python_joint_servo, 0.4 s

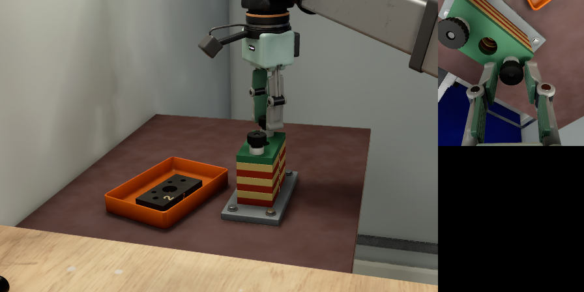R joints 35 102 161 161 0 -102 103, 676 -440 122, 0 0 -100, 67 -74 0, 33. Torso joints 513. Base. Camera 490 371 399, 29 -89 -36, -95 -30 -3
arm.servo_j([0.613, 1.786, 0.161, 0.161, -0.002, -1.784, 1.791])
arm.gripper.move(0.033)
torso.move(0.513)
base.move(0.000, 0.000, 0.000)

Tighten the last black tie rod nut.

arm.servo_j([0.614, 1.786, 0.161, 0.161, 0.000, -1.783, 0.733])
